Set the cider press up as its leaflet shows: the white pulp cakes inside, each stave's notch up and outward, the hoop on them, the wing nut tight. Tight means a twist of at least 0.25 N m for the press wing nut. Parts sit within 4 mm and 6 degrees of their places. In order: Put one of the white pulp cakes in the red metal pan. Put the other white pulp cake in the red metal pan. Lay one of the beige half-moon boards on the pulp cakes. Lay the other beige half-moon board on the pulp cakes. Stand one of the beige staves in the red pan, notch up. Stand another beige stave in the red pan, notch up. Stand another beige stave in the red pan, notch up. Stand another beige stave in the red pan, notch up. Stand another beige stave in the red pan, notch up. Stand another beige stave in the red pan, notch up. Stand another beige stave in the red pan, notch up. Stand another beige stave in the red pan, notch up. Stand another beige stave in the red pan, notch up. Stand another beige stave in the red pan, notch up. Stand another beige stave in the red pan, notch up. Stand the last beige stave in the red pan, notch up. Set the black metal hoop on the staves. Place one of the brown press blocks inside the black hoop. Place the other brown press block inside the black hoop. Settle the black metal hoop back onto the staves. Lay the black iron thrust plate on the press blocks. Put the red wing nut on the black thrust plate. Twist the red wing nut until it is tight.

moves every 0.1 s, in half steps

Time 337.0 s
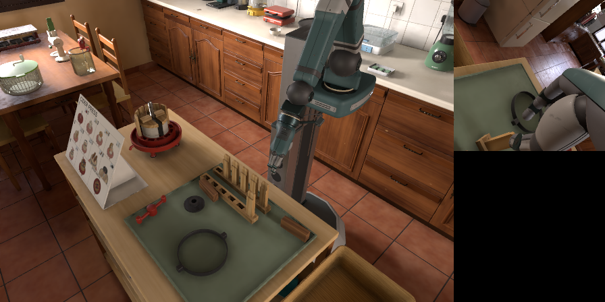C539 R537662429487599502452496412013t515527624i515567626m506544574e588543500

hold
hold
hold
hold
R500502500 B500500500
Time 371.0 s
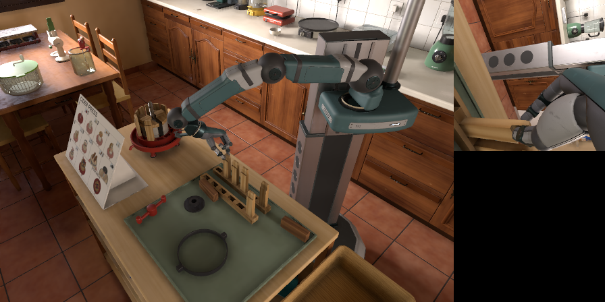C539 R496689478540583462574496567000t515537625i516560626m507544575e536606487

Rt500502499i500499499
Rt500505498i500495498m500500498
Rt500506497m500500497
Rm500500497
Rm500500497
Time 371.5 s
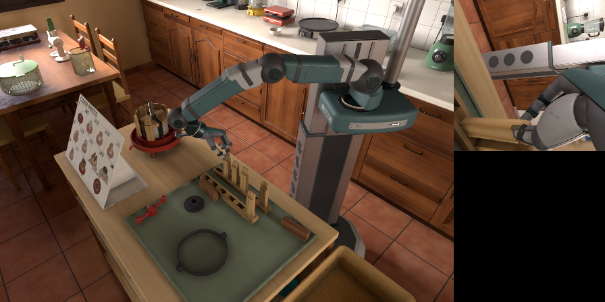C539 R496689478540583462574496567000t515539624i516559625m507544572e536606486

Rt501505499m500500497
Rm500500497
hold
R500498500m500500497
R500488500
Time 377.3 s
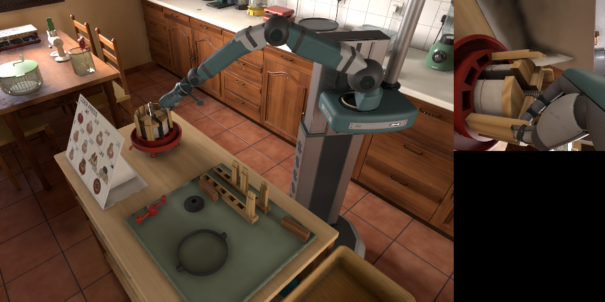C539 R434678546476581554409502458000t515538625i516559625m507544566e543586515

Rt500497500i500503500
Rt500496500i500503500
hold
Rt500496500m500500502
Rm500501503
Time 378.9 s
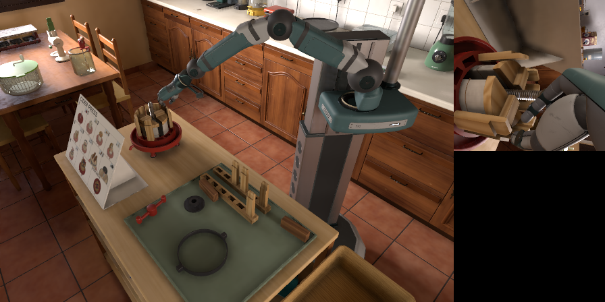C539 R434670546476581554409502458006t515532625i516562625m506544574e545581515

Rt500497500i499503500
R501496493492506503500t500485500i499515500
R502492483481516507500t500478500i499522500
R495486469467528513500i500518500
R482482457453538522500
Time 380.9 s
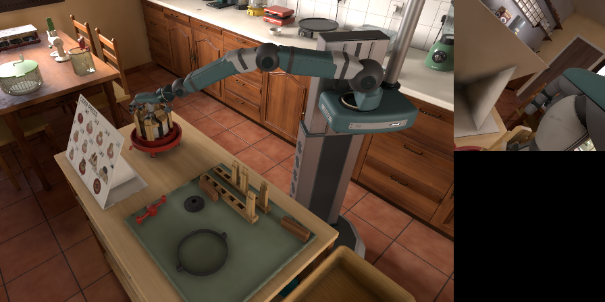C539 R406675529454588508413453515030t515515625i515577626m506544574e536607511

R503530500t500503500
Rt501504500
R503504500i501495499
Ri500499500
R499500501i500501500
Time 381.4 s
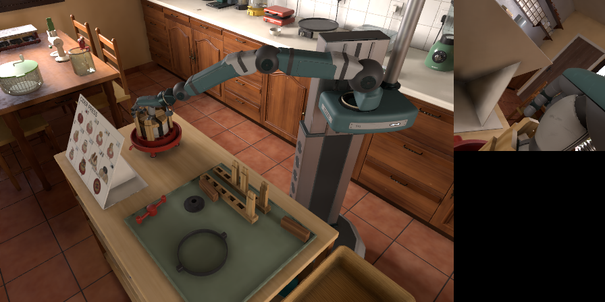C539 R406677529454588508413453515024t515519624i516573625m506544574e536609511

hold
R496500504
R493500507
R493500507
R495500506500500500500t499500500
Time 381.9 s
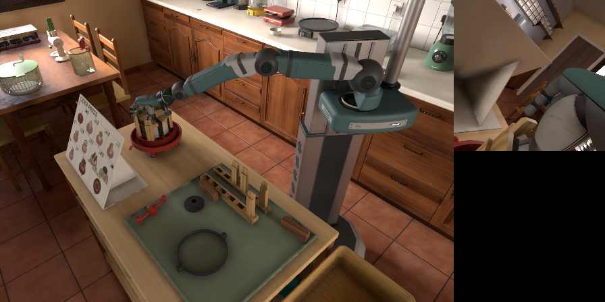C539 R405677530454588508413453515025t516519625i515574625m506544574e535611512

R500496503
R504488498
R503474497
R503460497
R501460499
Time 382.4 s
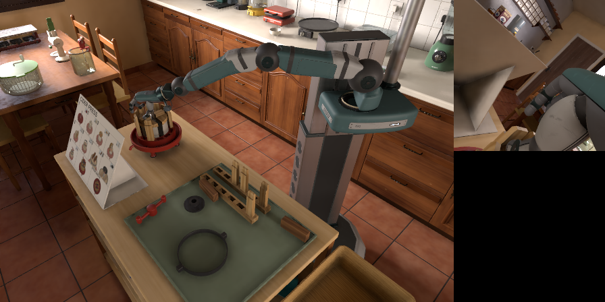C539 R405671530454588508413453515025t515519624i515574625m506544574e536607512

R500464500
R500480500
hold
hold
R509500478488502495500t500504500i500497500
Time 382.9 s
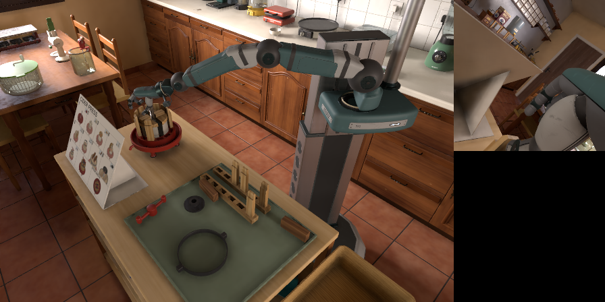C539 R405668529454589507413454516025t515520624i515574625m506544574e537603511

R520502454475506489500t500505500i500495500
R537504420459512480500t500505500
R551508392447520469500t500505500i500495500
R561508378443526462500t500503499i500497499
R570510374443532459500t500505499i500495499m500500497
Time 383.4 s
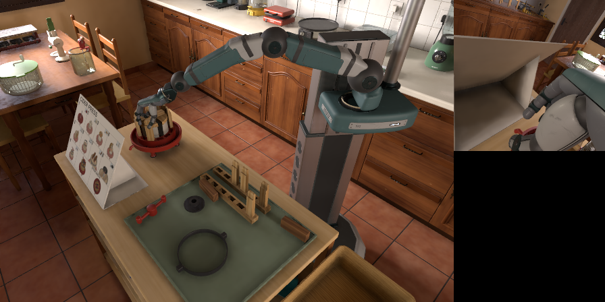C539 R419670502475593472411490544014t515527624i516568625m506544574e539591503

R577510375448538456500t500501500i500498500m500500501
R584512379454540453500t500503500i500496500m500500499
R587512385461544451500t500503500m500500497
R592512389467548449500t500499500i499501500m500500501
R595512394475550450500
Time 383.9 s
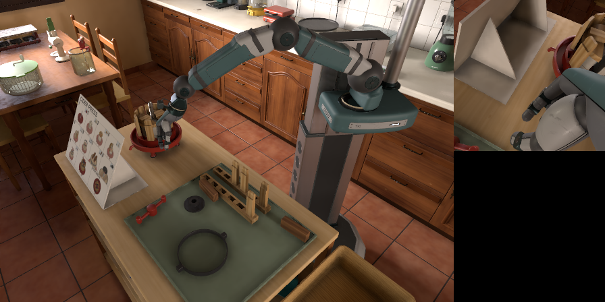C539 R443673470495582443444545569010t515529624i515565625m506544572e544580491

R599512398483552450500m500500502
R604510405492552449500m500500501
R606510412499552450500
R609510418507552453500
R611510425514552454500
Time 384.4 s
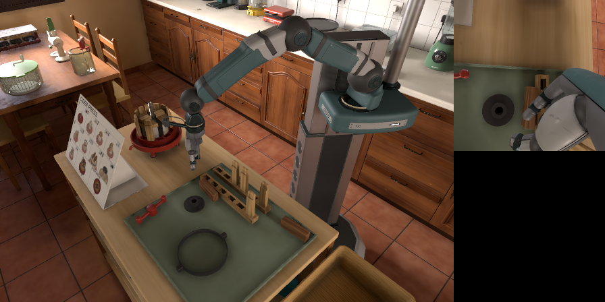C539 R472676446500581441507559581013t515527624i515567625m507543574e549576478

R611510430523552456500
R611510436530550460500
R612510444538546464500
R612508450545544468500
R605508457548540473500
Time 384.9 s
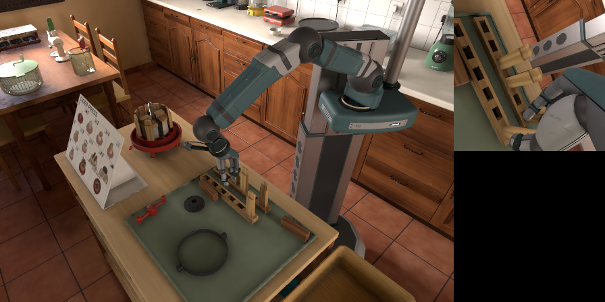C539 R503679431507595469558521578013t515527624i515567625m507543574e553578462

R596508465549534482500
R572506476540524488500
R546506488526514491500
R522504496515506495500
hold
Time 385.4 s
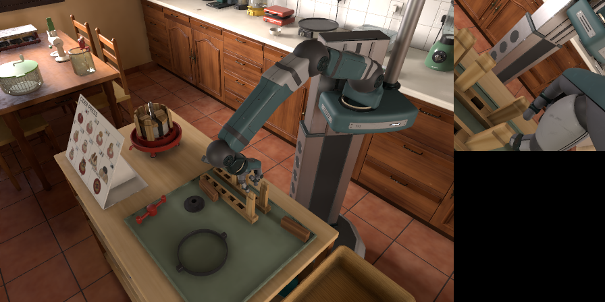C539 R517680427511599494572496570013t515527624i515567625m507543574e556584452

hold
hold
hold
R497516500
R499530499500500500500
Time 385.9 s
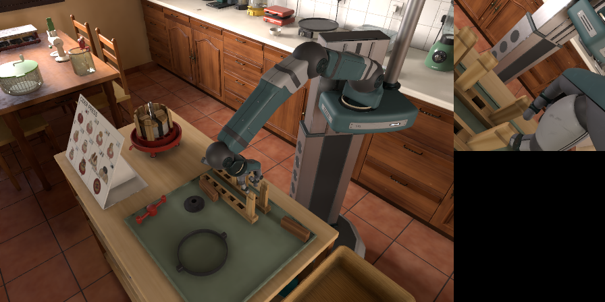C539 R517682427512599494572495570013t515527624i515567625m507543574e556585452

R500538500
R500536500
R500522500
hold
hold
Rt500504500i500496500
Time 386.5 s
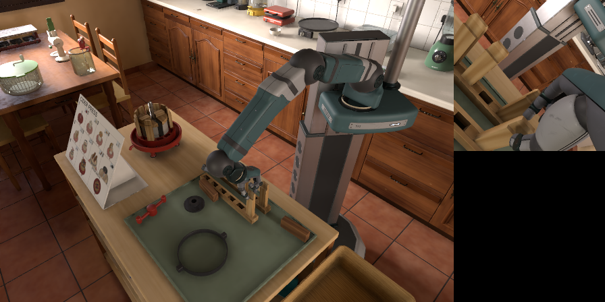C539 R517688427512599494571495570013t515527624i515567625m507543574e554589451

hold
Rt500504500i500496500
Rt500503500i501496500
Rt500503500i501496500
Rt500503500i501496500
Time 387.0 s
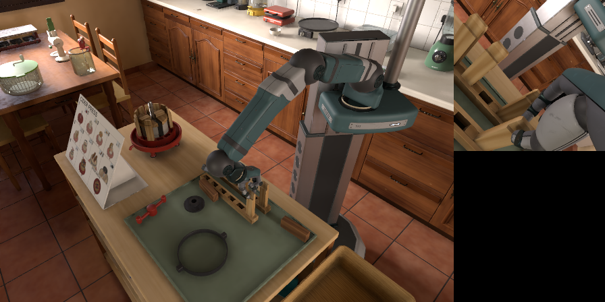C539 R517688427512599494571495570005t515533624i516561625m507543574e554589451

Rt500503500i500496500
Rt500503500i500496500
Rt500503500i500496500
Rt500499500i500499500
Rt500503499i501496498m500500499
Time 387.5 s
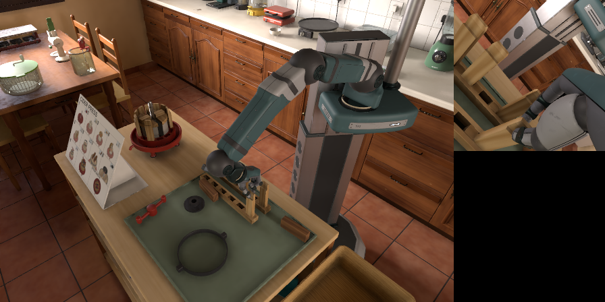C539 R517688427512599494572495570000t515535624i516557626m507543574e554589451

Rt500504498i501495498m500500497
Rt501506499
Rm500500497
Rm500500497
Rm500500497
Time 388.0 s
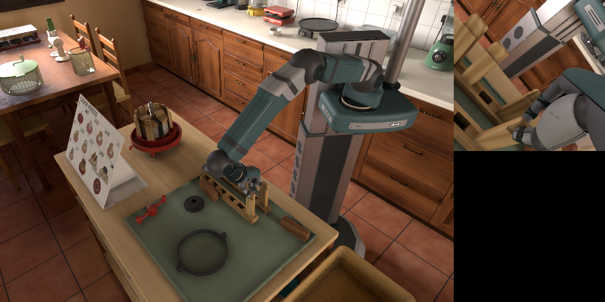C539 R517688427512599494571495570000t515536624i516556625m507544570e554589451

Rm500500497
R500498500
R500490500
R500478500
R499464501493494499500
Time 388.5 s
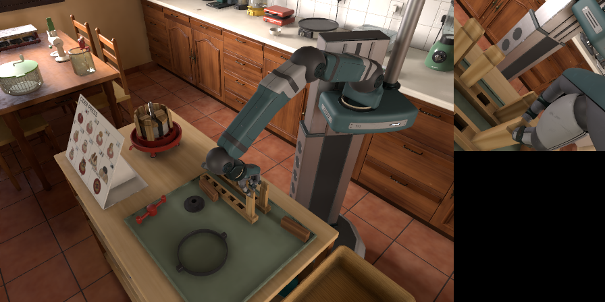C539 R517685427512599494571496570000t515536624i516556625m507544567e555588451

R495458503483486501500
R488466508466470502500
R481482510452454503500
R475494510445438507500
R472502510443428513500
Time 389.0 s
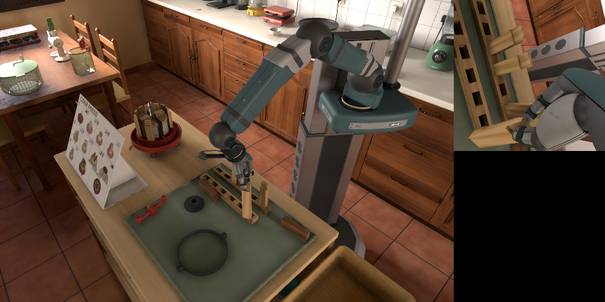C539 R512679428518591461537530588000t516536624i516556625m507544567e558574459

R472504507447422517500
R472502507453416522500
R471502506459414528500
R470502503468412533500
R472502502475410537500
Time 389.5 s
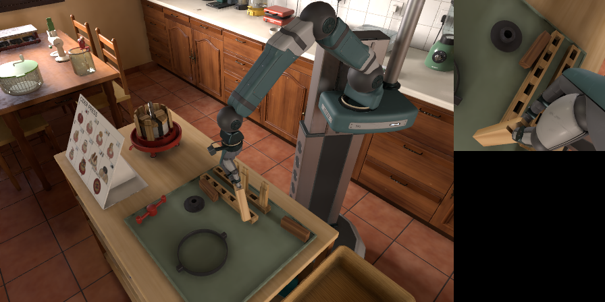C539 R505680429536580451457560567000t516536624i516556625m507544567e562564468

R472502502484408539500
R473500503491406543500
R473500503497408548500
R476500503504408549500
R477500501511410553500
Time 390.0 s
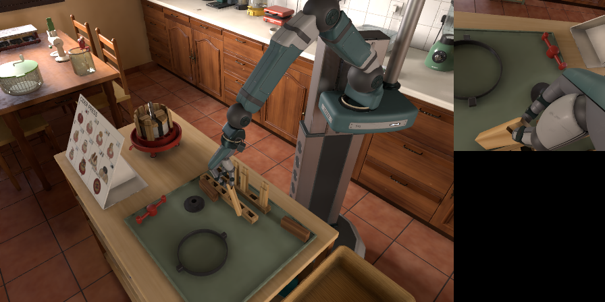C539 R497680431530594482405530498000t516536624i516556625m507544567e564560471

R479502500517414556500
R483504501523420555500
R487512502522436547500
R492522500518454537500
R496524499511474521500
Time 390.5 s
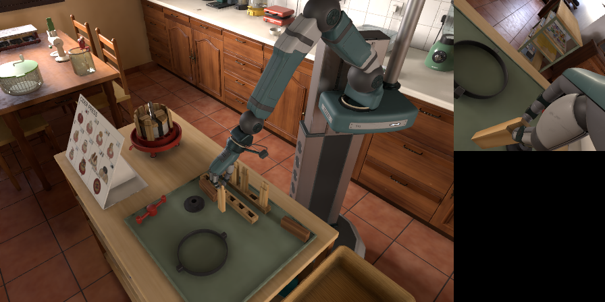C539 R492684433491599507417497444000t516536624i516556625m507544567e564560471

R499520499505492507500
R500510500500498503500
hold
hold
R500500500
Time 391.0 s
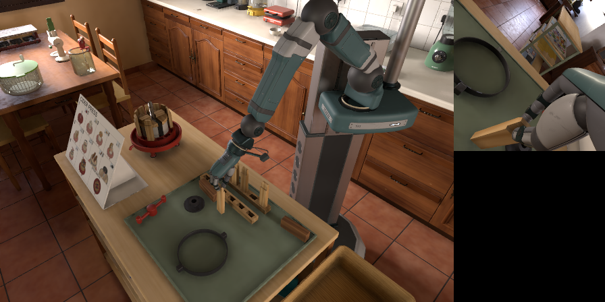C539 R492686433489599508418495443000t516536624i516556625m507544567e563561470

R500502500
R499506499503500497500
R500512497503500494500
R500512497503500494500
R500510497498502496500
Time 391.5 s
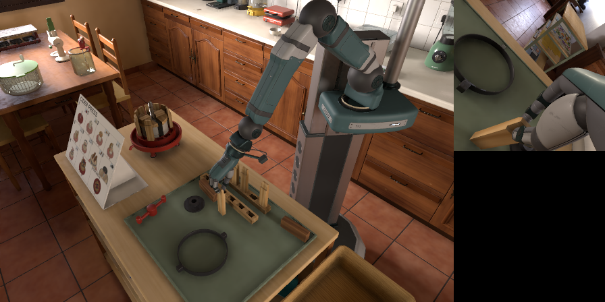C539 R492688432493599509418499443000t516536624i516556625m507544567e562563469

R500506500490514496500
R500504503481524497500
R500502503489514501500
R501500501500498503500
R501500499509488505500
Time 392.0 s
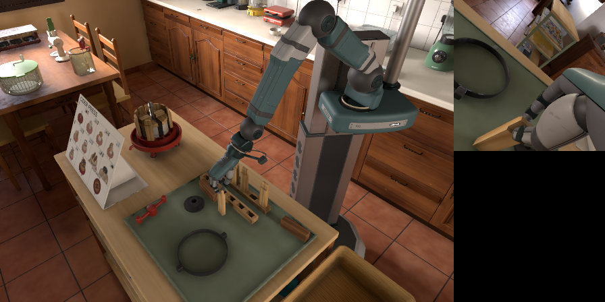C539 R492689432493600503414496450000t516536624i516556625m507544567e561563469

R501500499510484507500
R500500500507488504500
R500500500
hold
hold
R500490500
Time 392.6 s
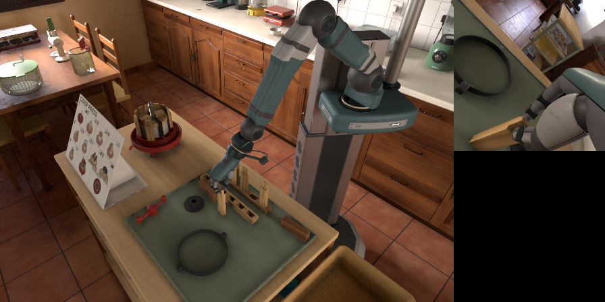C539 R492689432490599507417496444000t516536624i516556625m507544567e562563469

R499478501
R495460506500502500500
R484446515500504500500
R466442534500508500500
R448442555500514500500
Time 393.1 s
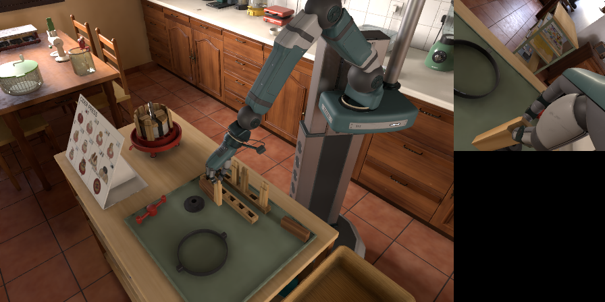C539 R488678436490599507415496447000t516536624i516556625m507544567e566558473

R433444574500518500500
R424446588500520500500
R422450599500522500500
R426458606500522500500
R431470610500522500500
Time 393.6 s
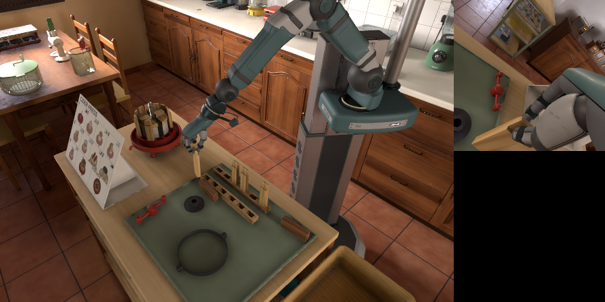C539 R468664459492599509407496464000t516536624i516556625m507544567e564556484

R435482614501522501500
R441492617501522501500
R446498621501522501500
R450500625501522501500
R455500629501522501500
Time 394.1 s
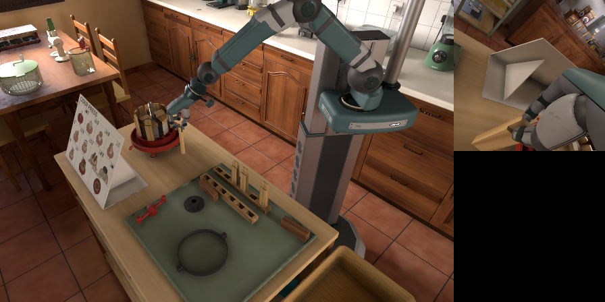C539 R453661491494599510401496484000t516536624i516556625m507544567e557561496

R462500632501522501500
R466498634501522501500
R473500635500520500500
R478500633501520501500
R476502613501516501500
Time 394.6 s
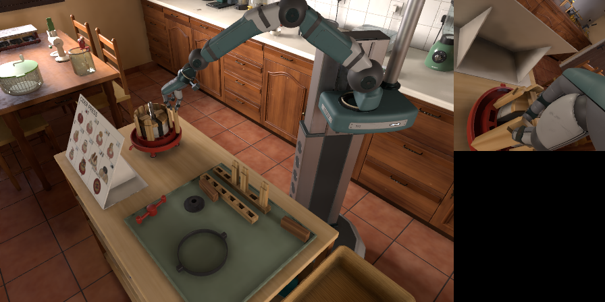C539 R444661526497599511400496504000t516536624i516556625m507544567e552569509

R476506586500512500500
R472512553500508500500
R467518527
R471524511
R479526505
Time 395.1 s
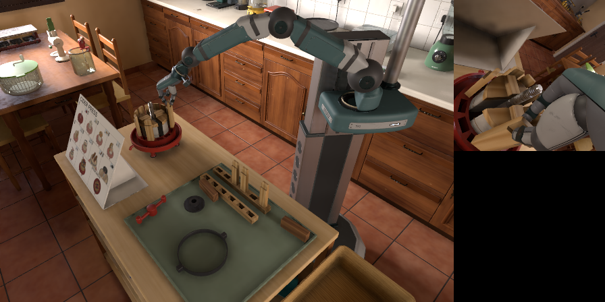C539 R436665539498599511401497510000t516536624i516556625m507544567e546580515

R487522502
R494514500
R499506499500500503500
hold
hold
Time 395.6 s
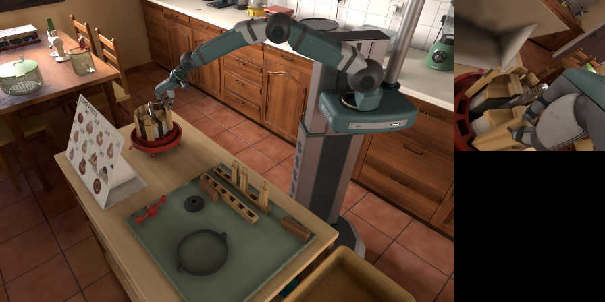C539 R434669539497599511401495510000t516536624i516556625m507544567e544583515

hold
hold
R499502499499502499500
R497506497496504499500
R497508497496504499500
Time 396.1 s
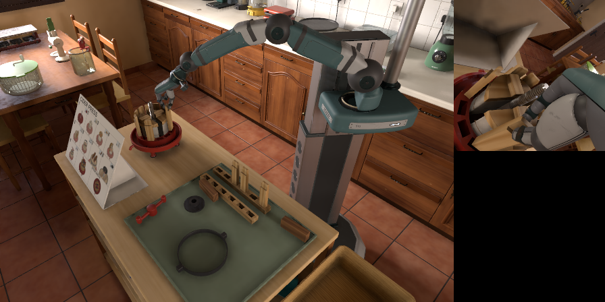C539 R434670539497599510401496512000t516536624i516556625m507544567e544584515

R499510499
R500510500
R500510500
R500510500
R501512501
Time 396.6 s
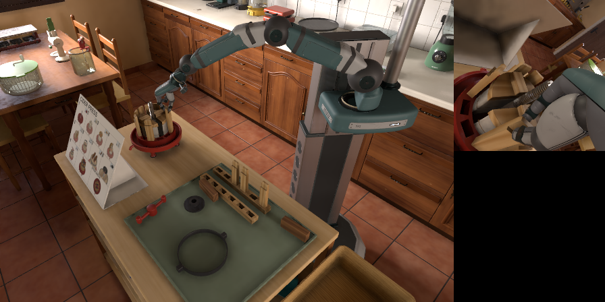C539 R434672539498600509401497513000t516536624i516556625m507544567e543586516

R501512501
R501510501
R500510500
R500510500
R500510500
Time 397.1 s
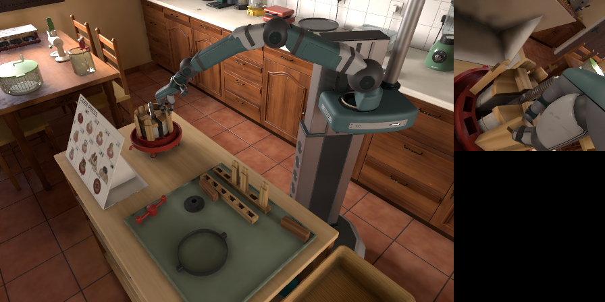C539 R434676539498600509401497513000t516536624i516556625m507544567e542588516

R501512501
R501512501
R500510500
R500506500
hold
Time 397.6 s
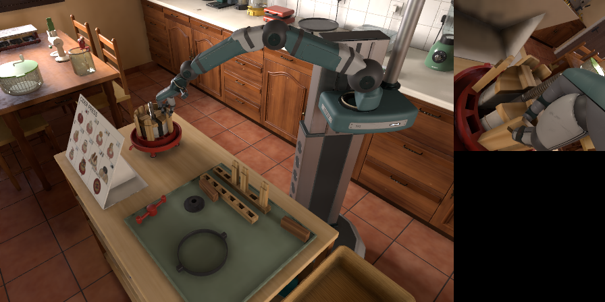C539 R434678539498600509401496513000t516536624i516556625m507544567e542589516

hold
Rt500504498i500497499m500500499
Rt500502500i500499500
Rt500499500i500501500m500500501
Rt500497500i500503500m500500501
Rt500496500i500504500
hold
Rm500500502
Rt500499500i499502500
R500498500m500500502
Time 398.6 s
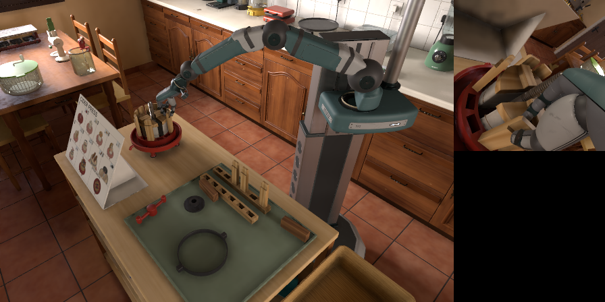C539 R434679539498600509401497513006t515532625i516561625m507544569e542589516

R500486500m500500502
R500470500m500500502
R500462500m499500502
R501460499m499500502
R500472500m500500502
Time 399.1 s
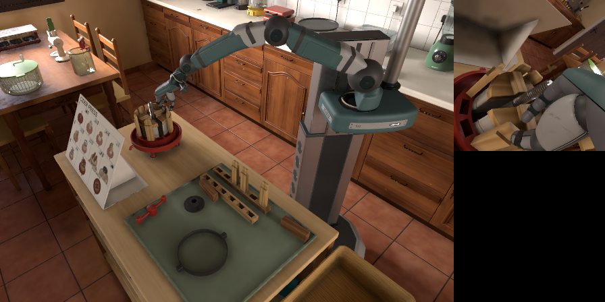C539 R434671539497600509401496513007t515532624i515562625m506544572e543585516

Rm500500502
hold
R500500500m500500501
R501500499t500497500i500503500
R509500484501496499500t500495500i500504500
